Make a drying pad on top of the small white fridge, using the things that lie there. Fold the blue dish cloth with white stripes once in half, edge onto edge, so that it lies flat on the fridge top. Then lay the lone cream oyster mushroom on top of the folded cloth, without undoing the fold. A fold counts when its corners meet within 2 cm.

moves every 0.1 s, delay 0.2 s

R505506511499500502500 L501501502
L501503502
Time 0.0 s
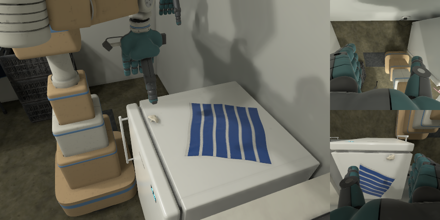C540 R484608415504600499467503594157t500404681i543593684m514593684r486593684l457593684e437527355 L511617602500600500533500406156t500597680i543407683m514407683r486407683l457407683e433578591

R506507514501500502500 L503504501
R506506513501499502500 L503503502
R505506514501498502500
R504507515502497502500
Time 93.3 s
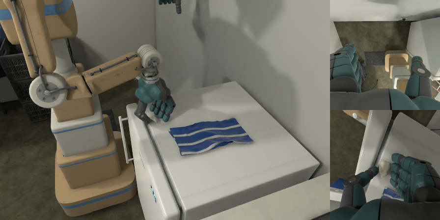C540 R488659426501600501575498566034t500468680i543528683m514528683r486528683l457528683e411601400 L511602602500600500533500406156t500597680i543407683m514407683r486407683l457407683e433563592

Rt500499500i500495500m500499500r500495500l500495500
Rt500499500i500495500m500501500r500495500l500495500
hold
Ri500495500r500495500l500495500
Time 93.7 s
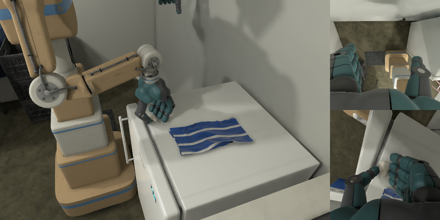C540 R488659426501600501575498566028t500470681i543523683m514524683r486523683l457523683e411601400 L511602602500600500533500406156t500597680i543407683m514407683r486407683l457407683e433563591

Ri500495500r500495500l500495500
Ri500495500r500495500l500495500
Ri500495500r500495500l500495500
R498505502i500494500r500494500l500494500
hold
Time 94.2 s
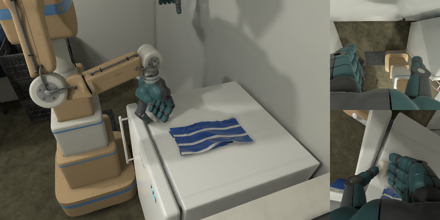C540 R488659426502600501575498566027t500468681i543521684m514521684r486521684l457521684e411601400 L511602602500600500533500406156t500597680i543407683m514407683r486407683l457407683e433563591

Ri500494500r500494500l500494500
Ri500494499r500494499l500494499
Ri500494499r500494499l500494499
Ri500494499r500494499l500494499
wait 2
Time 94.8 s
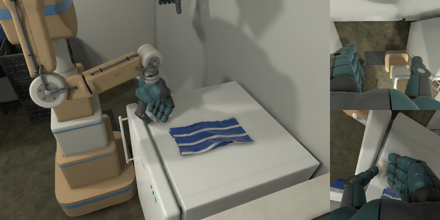C540 R488659426501600501575498566026t500468681i543519684m514519684r486519684l457519684e411601400 L511602602500600500533500406156t500597680i543407683m514407683r486407683l457407683e433563591

hold
Rt500503499i500498499m500498499r500498499l500498499
Rt500506498i500497499m500497499r500497499l500497499
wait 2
R501505506499498501500
R505504509499496501500
R508504514500493501500
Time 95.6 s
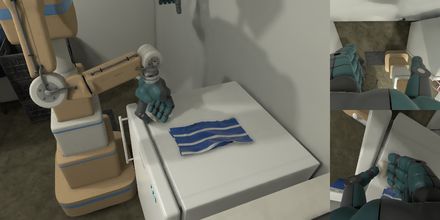C540 R488659426501600501575498566024t500469680i543519684m514519684r486519684l457519684e411601400 L511602602500600500533500406156t500597680i543407683m514407683r486407683l457407683e433563591

R510503518500490500500
R512503522501486500500
R514503525502483499500 L502503502
R515503527502481498500
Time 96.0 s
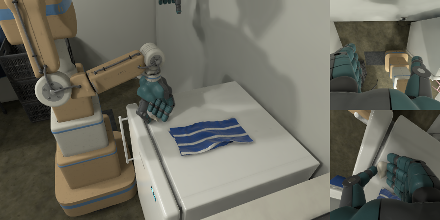C540 R489659429499600499569501572028t500462681i543516683m514516683r486516683l457516683e414603404 L511601602500600500533500406156t500597680i543407683m514407683r486407683l457407683e433563591

R518503530503479497500 L503504503
R521503532504477497500
R524503534504476497500
R502501502500501500500 L503503503
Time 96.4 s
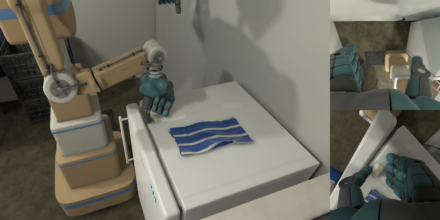C540 R490659434498600498551503586044t500444683i543513682m514513682r486513682l457513682e416605413 L510601602500600500533500406156t500597680i543407683m514407683r486407683l457407683e433562591

R503501499500504500500 L504504503
hold
hold
L501502501500500500500
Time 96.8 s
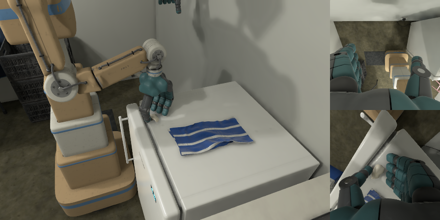C540 R489659435497600496551505586041t500447683i543514682m514514682r486514682l457514682e416605414 L511602603500600500534500406156t500597680i543407683m514407683r486407683l457407683e433562592

hold
hold
R506502508
R505502508 L502503502
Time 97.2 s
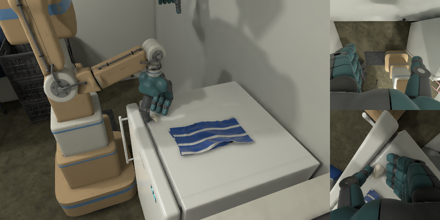C540 R488659435497600496549504587041t500448683i543515682m514515682r486515682l457515682e415605414 L511601602501600500534500406156t500597680i543407683m514407683r486407683l457407683e433562592

R505501508
R504501507
R504501507
R504501507
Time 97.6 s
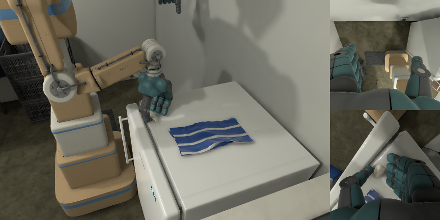C540 R488659434497600497549504587040t500450683i543515682m514515682r486515682l457515682e414605413 L511601602500600500534500406156t500597680i543407683m514407683r486407683l457407683e433563592

R504501507
R504501507
R500502503500498501500
Rt500502500
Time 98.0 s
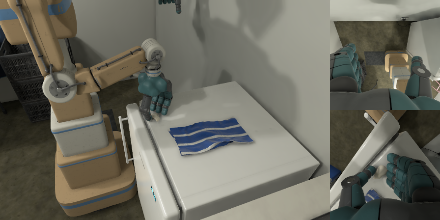C540 R489659435498600498547503588028t500463681i543516683m514516683r486516683l457516683e414605413 L511601603500600500534500406156t500597680i543407683m514407683r486407683l457407683e433563592

R499501502t500496501
R499500502499499500500t500494501
R500499502t500494501i500502500m500502500r500502500l500502500
R501500503499501500500t500492500i500509500m500509500r500509500l500509500
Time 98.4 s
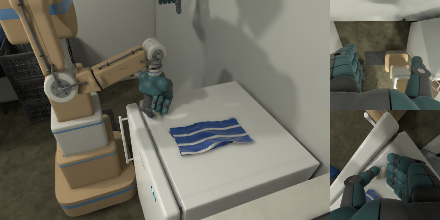C540 R488658435497600498546503589022t500469680i543517683m514517683r486517683l457517683e415605412 L511601602500600500534500406156t500597680i543407683m514407683r486407683l457407683e433563592

R501501501499503500500t500489500i500517500m500517500r500517500l500517500
R501502500500505500500t500492499i500516500m500516500r500516500l500516500
R501502498500508500500t500496499
R501503496500510500500t500500499
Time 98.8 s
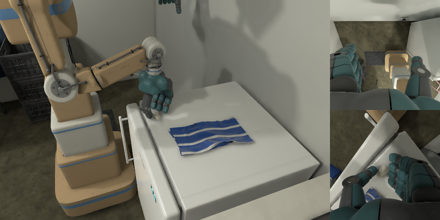C540 R488657435497600497548504588037t500462681i543525683m514525683r486525683l457525683e415605413 L511601602500600500534500406156t500597680i543407683m514407683r486407683l457407683e433563592

R501503496500510500500t500503500
R501502496500510500500t500504500
R501502497500509500500 L501503502
R501503498499508500500
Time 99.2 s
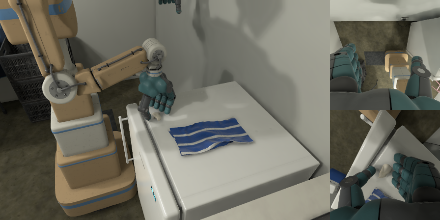C540 R489657432497600497560504580051t500458680i543535683m514535683r486535683l457535683e415604409 L511601602500600500534500406156t500597680i543407683m514407683r486407683l457407683e433563592

R501504499499505500500
R501504501500503500500
R500505502
hold
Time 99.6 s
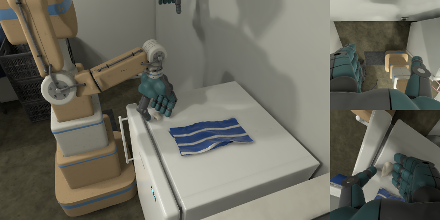C540 R489658430497600497569504572048t500461680i543535683m514535683r486535683l457535683e416603407 L511601602500600500534500406156t500597680i543407683m514407683r486407683l457407683e433563592

hold
Rt500501500i500499500m500499500r500499500l500499500
Rt500504500i500496500m500496500r500496500l500496500
hold
Rt500504500i500496500m500496500r500496500l500496500
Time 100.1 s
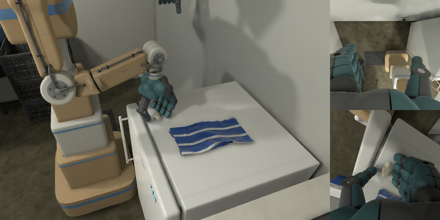C540 R489658430497600498570504571048t500462680i543535683m514535683r486535683l457535683e415603406 L511601602500600500534500406156t500597680i543407683m514407683r486407683l457407683e433563592

Rt500504500i500496500m500496500r500496500l500496500
Rt500504500i500496500m500496500r500496500l500496500
Rt500504500i500496500m500496500r500496500l500496500
Rt500504500i500496500m500496500r500496500l500496500
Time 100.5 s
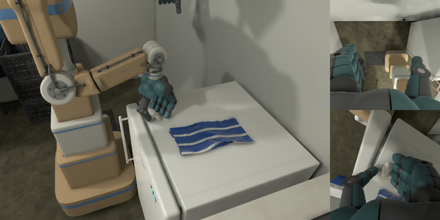C540 R489658430497600498570504571039t500465680i543530683m514530683r486530683l457530683e415603406 L511601602500600500534500406156t500597680i543407683m514407683r486407683l457407683e433563592

Rt500504501i500496501m500496501r500496501l500496501
Rt500504501i500496501m500496501r500496501l500496501
Rt500504500i500496500m500496500r500496500l500496500
Rt500505500i500495500m500495500r500495500l500495500
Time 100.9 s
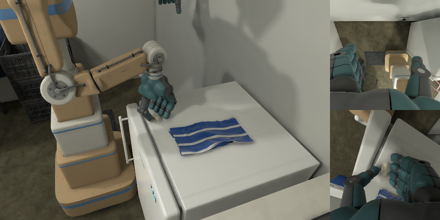C540 R489658430497600498570504571030t500469680i543525683m514525683r486525683l457525683e415603406 L511601602500600500534500406156t500597680i543407683m514407683r486407683l457407683e433563592

Rt500506500i500494500m500494500r500500499l500494500
Rt500501500r500501500
R500503502i500494500m500500499l500494500
hold
